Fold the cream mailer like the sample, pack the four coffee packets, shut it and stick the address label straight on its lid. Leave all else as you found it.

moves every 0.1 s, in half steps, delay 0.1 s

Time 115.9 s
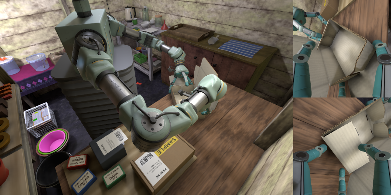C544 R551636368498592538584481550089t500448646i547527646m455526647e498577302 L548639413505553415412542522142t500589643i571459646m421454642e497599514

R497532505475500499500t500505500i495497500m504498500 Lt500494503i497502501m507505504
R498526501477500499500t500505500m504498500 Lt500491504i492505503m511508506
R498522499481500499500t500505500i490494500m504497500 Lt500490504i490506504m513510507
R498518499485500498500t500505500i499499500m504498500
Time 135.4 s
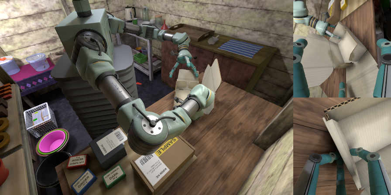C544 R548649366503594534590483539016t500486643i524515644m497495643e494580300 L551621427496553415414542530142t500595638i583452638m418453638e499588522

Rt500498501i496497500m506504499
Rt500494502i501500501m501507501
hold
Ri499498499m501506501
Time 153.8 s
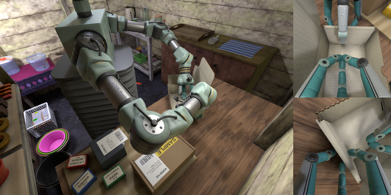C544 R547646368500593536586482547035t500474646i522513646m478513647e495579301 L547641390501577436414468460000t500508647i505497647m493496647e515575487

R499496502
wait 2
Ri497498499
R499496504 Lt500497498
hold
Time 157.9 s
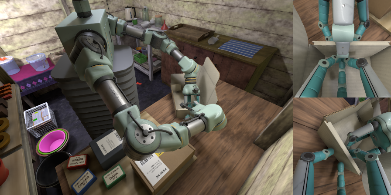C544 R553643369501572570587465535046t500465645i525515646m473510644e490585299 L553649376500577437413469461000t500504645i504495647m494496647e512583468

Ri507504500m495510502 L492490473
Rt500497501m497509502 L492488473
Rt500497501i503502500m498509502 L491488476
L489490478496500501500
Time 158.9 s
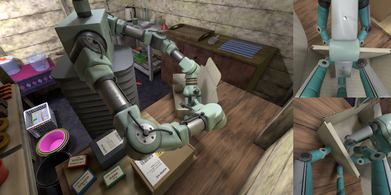C544 R553644369501572569587465535064t500459646i536521646m463513645e490585299 L553648374500577437413468461000t500503644i504494647m494496647e512583465

R495498504 L492492521
R495496497m501507501 L491494532498506501500e503498524
R496494493 L494494542500506500500
R497492488t500499500i501501500m500502500 L496494549
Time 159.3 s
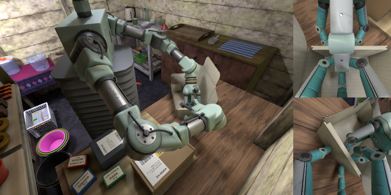C544 R553644369500571570587465535067t500458646i536521646m464520647e489585299 L552648376498577436413467463000t500504645i504495647m494496647e512582470

R495490491m499501500 L495484554502504499500t500482488i474518477m527515478
R496488493 L493472561504502499500t500493495i488509490m513508490
R495486497 L493458567508502500500t500505500i503501498m500500498
R496486499 L490450572510502499500t500503501i503500500m499499500
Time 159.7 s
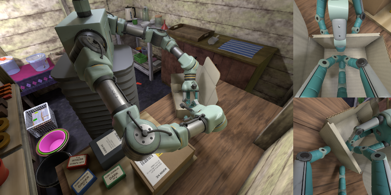C544 R552643368500571571587465535068t500458646i536521646m463521647e489584298 L552646384498577437412468465000t500506646i505496647m493497646e514579479

R494484502 L489446570510504497500t500508501i507497500m494496500
R492484502498500499500t500499500i501500500 L489448568507506496500t500503501i503499501m498498501
R492478507487500500500 L489450562503510491500t500508500i507496500m493496500
R488474510473502502500i502501500m499501500 L490452557500516487500t500501500i502499500m498499500
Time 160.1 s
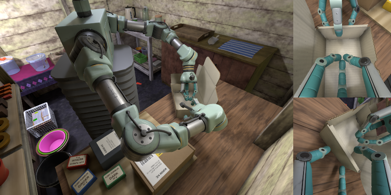C544 R552641368500571570587465535069t500457646i537521646m463521647e488583298 L551638395498580441411472465008t500512647i510494647m489494647e515571489

R488470514459504502500t500499500 L491454553497520484500t500508500i508496500m493495500
R486468517452506502500m498501500 L490454551497522484500t500501500i502499500m498499500
R489466518450506500500t500499500 L490456549497522484500t500509500i508495500m492495500
R491466517450506500500t500498500i501501500m498501500 L490456549497522484500t500502500i502499500m499499500
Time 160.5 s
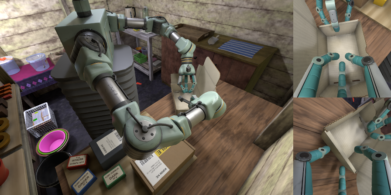C544 R550637369501584554588473540071t500456646i538522646m462522647e492577298 L549631403498580440406479474019t500518647i515491647m485491646e514568498

R494468516449504503500 L492460550497522484500t500509500i508495500m492495500
R498470515449502503500t500498500i502501500 L496464556497520484500t500502500i502499500m498499500
R499472519449502503500 L497470561497520484500t500509500i508495500m492495500
R500472521451502502500 L499478567498518486500t500502500i502499500m498499500
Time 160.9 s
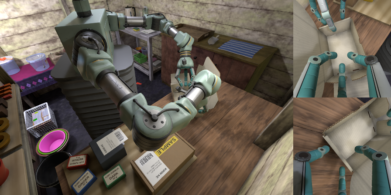C544 R549633371501595530589485544075t500454646i539523646m461523646e501573304 L549625411498580439402487486033t500525647i521488647m479488646e512566507

R500476529461500501500 L501484573496518487500t500509500i508495500m492495500
R501482539475500501500 L502488577496516487500t500501500i502499500m498499500e479504554
R501488537 L505490580496516487500t500509500i508495500m492495500
L505490580498516486500t500501500i502499500m498499500
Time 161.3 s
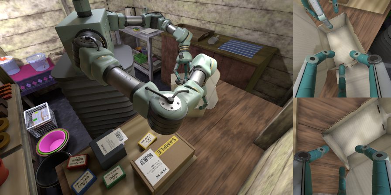C544 R550630374501599510589495546075t500454646i540523646m461523646e509569312 L549623422499579438400494495046t500531647i527484647m473484647e508566516

R498496513 L505490580499518488500t500509500i508496500m492496500
R497496505 L504492578499518488500t500501500i501499500m499500500
L504490578499518488500t500509500i508496500m492496500
L505492580498516486500t500501500i501499500m499499500
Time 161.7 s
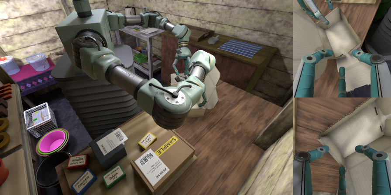C544 R550630377500600509589495546075t500454646i540523646m461523646e510569313 L550622434498578438400501505058t500538647i532481647m468482647e504567524

L505492580498516486500t500509500i508495500m492495500
L505492580498516486500t500509500i509495500m491495500
L504492562499514490500
L501494539498508494500
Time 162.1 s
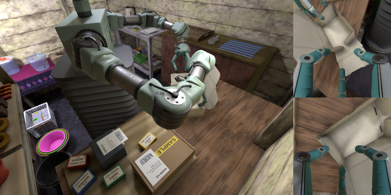C544 R550630377500600509589495546075t500454646i540523646m461523646e510569313 L551621447499578437401509513077t500547647i540477647m460477647e499569531

hold
hold
hold
hold
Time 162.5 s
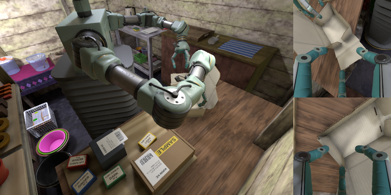C544 R550630377500600509589495546075t500454646i540523646m461523646e510569313 L552621450498577437402511516083t500550647i543475647m457475647e498569532

hold
hold
R496498499
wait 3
R499506502498496501500
R497516505498492501500
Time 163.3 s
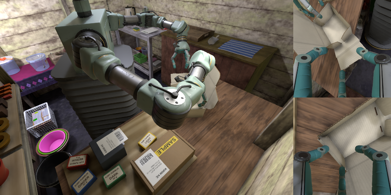C544 R550630377500600509589495546075t500454646i540523646m461523646e510569312 L552621450498577437402511516083t500550647i543475647m457475647e498569532

R497524505
R497524505499494498500
R499522502
R496528501500498500500m499502501
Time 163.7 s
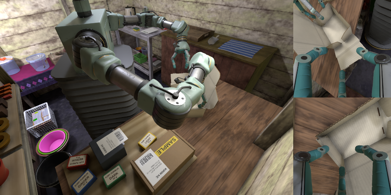C544 R550632377501600508587495549075t500454646i540523646m461522646e511571313 L551621450498577437402511516083t500550647i543475647m457475647e498569532

R498534501t500500501
R498540499
R498548499
R496554499m499503502
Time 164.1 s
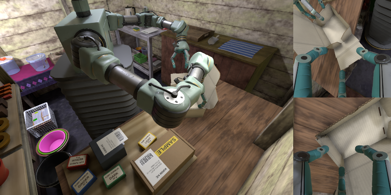C544 R550632377501600507587496549076t500453646i540523646m460521645e511571314 L551620451498577436402511516083t500550647i543475647m457475647e498569532

Rt500501502m499504502
R503502497500500500500t500501502m498505502
Rm498506503
Rt500501502m498506503
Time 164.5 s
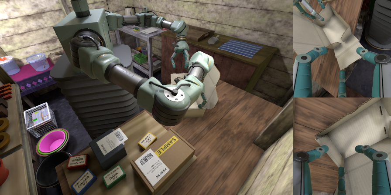C544 R550633377500600504587498549076t500453646i540523646m461521645e513570316 L551621451498577436402511516083t500550647i543475647m457475647e498569532

Rm497507503
Rt500503501m497504501
L494496500
R496502499t500503500m496503500
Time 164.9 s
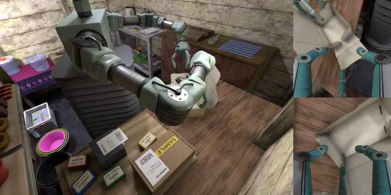C544 R551632377500600505587498549078t500452648i540523646m460526648e512570315 L552621450498577437402511516083t500550647i543475647m457475647e498569532

R498500499t500503500m497501500
R498498499m497500500
R498496499t500502499m497499499
Rm499497499 Lt500504500i503498500m497498500
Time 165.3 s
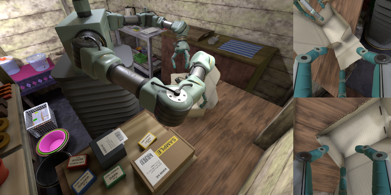C544 R551632377500600506587497550078t500453648i540523646m459527648e512570315 L552621450498577437402511516083t500550647i543475647m457475647e498569532

R494490500504500499500 L494498495497502497500
R492484500506498498500t500499500m501497500 L493498492494504495500t500504500i503498500m497498500
R490484501m501497500 L492498488492506494500t500505500i505497500m495497500
R494488500504500499500t500499500m501499500 L494498487491506492500i504498500m496498500
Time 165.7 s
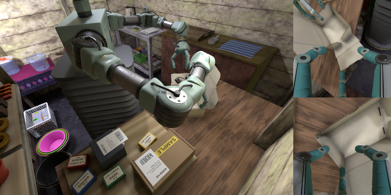C544 R550631377500600508587496550076t500455647i540523646m459524647e511570313 L551621449498576435402512517091t500554647i546473647m454474647e498570532

L494498485489506493500t500507500i506497500m494496500
L494498485489506493500t500504500i503498500m497498500
L494498485489506493500t500507500i506496500m494496500
L494498485489506493500t500503500i503498500m497498500
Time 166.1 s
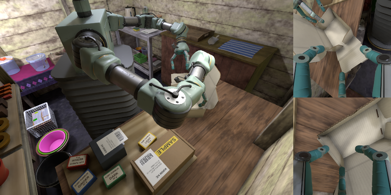C544 R550630377501600509587495550076t500454647i540523646m459523647e511570313 L551621447499573432403517519103t500560647i551470647m449470647e497573533

L494498485491506492500t500507500i507496500m493496500
L494498485491506492500t500502500i502499500m498499500
L494498485491506492500t500508500i507496500m493496500
L492500486489506493500t500502499i502499499m498499499
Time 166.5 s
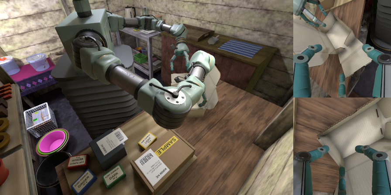C544 R550630377501600509587495550076t500454647i540523646m459523647e511570313 L550621444500570428405522521115t500566647i557467647m443467647e496576532

L494500485489506493500t500509499i508496499m492496499
L494498485489506491500t500502500i503499500m497499500
L494500485491504492500t500509500i508495500m492495500
L495502483491504492500t500501500i501499500m499499500
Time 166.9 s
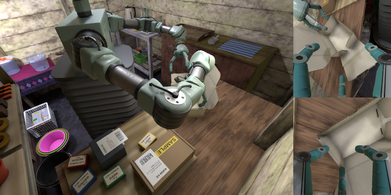C544 R550630377501600509587495549076t500454647i540523646m459523647e511570313 L550621442500566424407527523130t500573647i563464647m437464647e495579532

L496504478491504492500t500505501i507496500m493496500
L497508476492506494500t500502500i502499500m498499500
L498510473492506494500t500510497i508495497m492495497
L498510471492506494500t500504499i502499500m498499500
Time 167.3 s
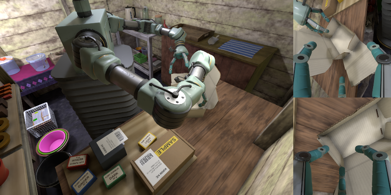C544 R550630377501600509587495550076t500454647i540523646m459523647e511570313 L549622439501562422408532524142t500578647i569460647m431460647e495582530

L498510471492504494500t500510496i508495496m492495496
L498510471492504494500t500500501i500500501m500500501
L498510471492504494500t500507496i506496496m494496496
L498510471492504494500t500501499i501499499m499499499
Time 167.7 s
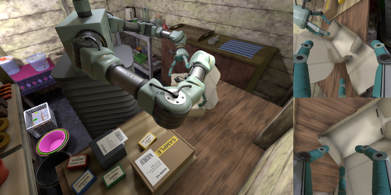C544 R550630377501600509587495550076t500454647i540523646m459523647e511570313 L550624434500559419410535525142t500586645i574457645m426457645e496586527

L498510473492504494500t500510493i508495493m491495493
L500510473491504492500t500500499i501500499m499500499
L498512471492506494500t500508495i507496494m493496494
L499514467494504493500t500508494i508496494m493496494
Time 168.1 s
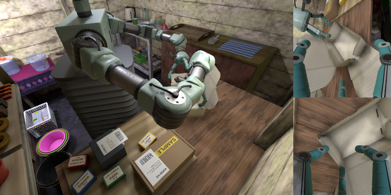C544 R550630377501600509587495550076t500454647i540523646m459523647e511570313 L550626429500555417412540526142t500591640i579454641m421454641e496590524

L497520461494504495500
L497526453
L497528449i502499498
L497526447
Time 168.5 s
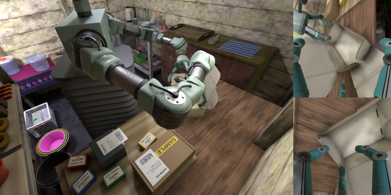C544 R550630377501600509587495550076t500454647i540523646m459523647e511570313 L550629423500553415413542527142t500600634i586450635m414450635e497594519

L497522449
L497516455t500497503i498501502m502501502
Lt500496503i494503504m506503504
Lt500497502i497502502m503502502
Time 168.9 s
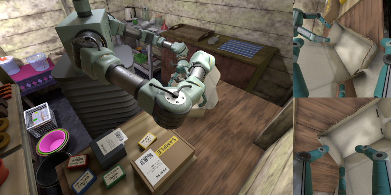C544 R550630377501600509587495550076t500454647i540523646m459523647e511570313 L550633415500553415413542527142t500599635i586450635m414450635e499597513

L496498501t500496502i495503503m505503503
L495498506t500488506i485509508m515509508
L497498509t500479509i472516511m529517511
L497498509t500475509i467519510m534521511
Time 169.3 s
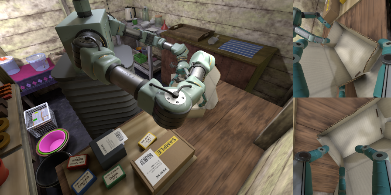C544 R550630377501600509587495550076t500454647i540523646m459523647e511570313 L550634414500553415413542526142t500594638i575457642m420452638e499597513

Lt500477509i476514506m528522511
Lt500478509i486508505m521519510
Lt500485507i502499503m512516508
Lt500489505i510494500m508514506
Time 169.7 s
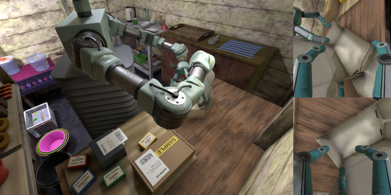C544 R550630377501600509587495549076t500454647i540523646m459523647e511570313 L550634415500553415413542526134t500585644i548473651m430453644e499597514

Lt501492503i514492498m505513505
Lt501494502i513493497m504512504
Lt501495502i510494497m503510504
Lt501496502i508495497m503508503
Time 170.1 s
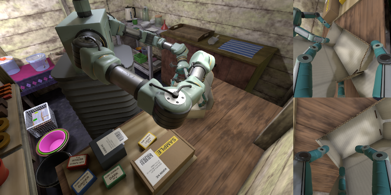C544 R550630377501600509587495549076t500454647i540523646m460523647e511570313 L550634415499553415413542527142t500586645i562464650m426454644e499597514

R499502496 Lt500496502i506496498m504507503
R500510492501498502500 Lt500496502i505497499m504506503
R499516490 Li503498499m504505503
R498518494 Lt500497501i502499499
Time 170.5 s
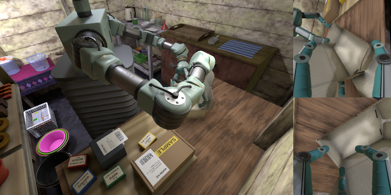C544 R550631376500600509587495550076t500454647i540523646m460523647e510570313 L550634415500553415413542527142t500586645i570460647m425454644e499597514

R498518499
R498522501 Lm504505502
R498528501
R498534499
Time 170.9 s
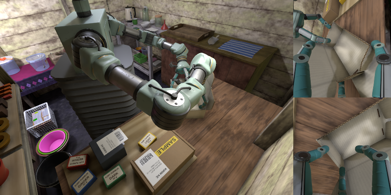C544 R550632376500600509586496550076t500454646i540523646m460523647e510571313 L550634415500553415413543526142t500586645i571459646m424454643e499597514

R496542499t500500501 Lm504505503
R496546499502500499500
R495548497
Rt500501502
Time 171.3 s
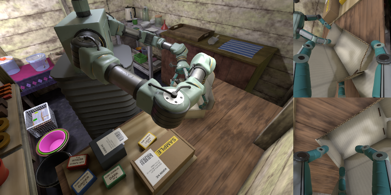C544 R551633376499600507587497550076t500453645i540523646m461523646e511571314 L549633416500552415414543526142t500586645i571459646m424454643e499597513

hold
hold
Rt500502503
hold
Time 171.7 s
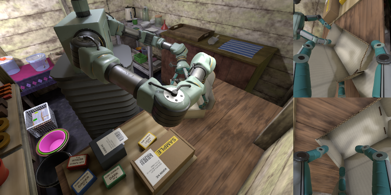C544 R551633376499600506587498550076t500453645i540523646m461523645e512571315 L549633416500552415413543526142t500586645i571459646m424454643e499597513

Rm498500502
hold
Rt500502502
Rt500503502m498500502
R493538496m497500502
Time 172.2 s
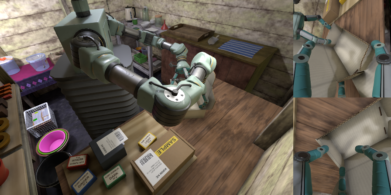C544 R551633376498600506587499550076t500453647i540523646m461523646e512571315 L549633416500552415413543526142t500586645i571459646m424454643e499597513

R493522496
R493504496t500503502m497500502
R493486496
R493476498m497499502
R495476497
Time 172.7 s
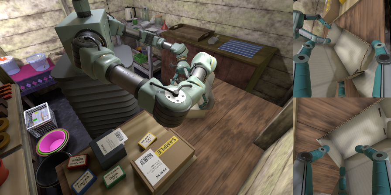C544 R550632376498600507586498550075t500456648i540523646m460524648e511570313 L550634416500553415413542526142t500587644i571459646m425455644e499597514

Rt500499499
Rm501500499
Rt500498498m502500498
hold
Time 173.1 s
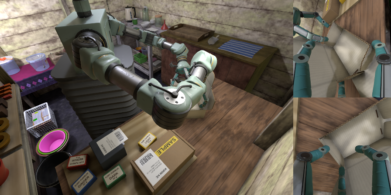C544 R550629375500600509586496550076t500455647i540523646m460523647e510569312 L550634415500553415413542526142t500587644i571459646m424454644e499597514

Lt500497502m503503502
Lt500499501m501501501
Lt500501500m499500500
Lt500502498i502499499m498499499
Lt500503497i503498498m498499498
Lt500504497i505497497m497499497
Lt500508495i510494493m493497494
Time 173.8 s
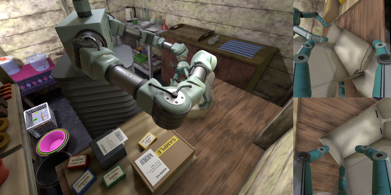C544 R550629375500600509586496550076t500454646i540523646m460523647e510569312 L550634415500553415413542527142t500590642i573458645m422453642e499597514

Lt500505496m495499496
Lt500503498m497500498
Li502499498m500501500
hold
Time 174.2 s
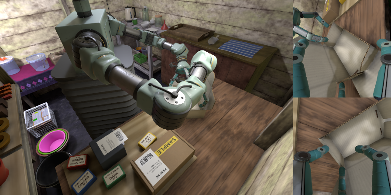C544 R550629375500600509587496550076t500454646i540523646m460523647e510569312 L550634415500553415413542527142t500595638i582453639m417452638e499597514

Lt500499500
Lt500501499i502499498m499499499
Lt500502498i503498498m498499498
hold
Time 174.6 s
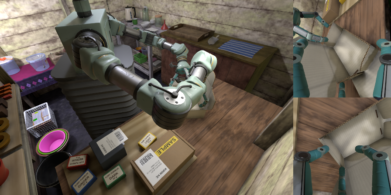C544 R550630375500600509586496550076t500454646i540523646m460523647e510569312 L550634415500553415413542527142t500596638i582452638m417452638e499597514

hold
Lt500503498i502499498m497499498
L499496502t500503498i502499498m497499498
Li502499498
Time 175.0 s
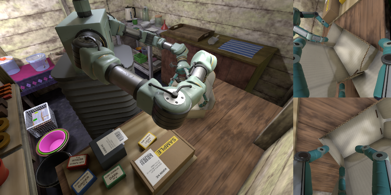C544 R550630375500600509586496550076t500454646i540523646m460523647e510569312 L550634415500553415413542527142t500599635i585451636m414451636e499597514

L499488511500498500500t500501499
L500482521500496500500t500497502i498502502m503501502
R498496499 L501474533t500495503i494504504m506503504
R497496497 L500470544t500497502i497502502m503502502
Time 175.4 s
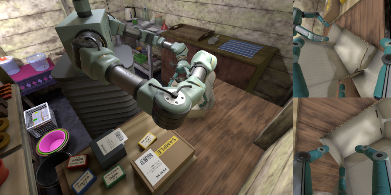C544 R550630375500600509586496550076t500454646i540523646m460523647e510569312 L550632418501553415413542525142t500598636i584452637m416451637e498596516

R496498495 L498468549t500496503i496502503m504502503
R498498492 L494466550i498501503m503502503e492474538
R498500492 L486462536502496506500t500497503i497501503e494468537
R497498490500498500500 L475460520503490512500t500493504i496502503m506503504
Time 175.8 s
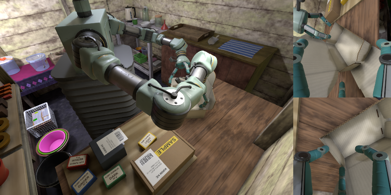C544 R550630374500600509586496550076t500454646i540523646m460523647e509569311 L550627425501553415413542525142t500594639i581453640m419454640e497592522

R497498490 L470460503506486515500t500495503i494503504m504502503
R497498490 L469464493507484517500t500493505i495503504m507504505
R497498490 L477472486507486517500t500492504i495503503m503502502
R498498492 L483482484505488515500t500491504i493504504m506504504
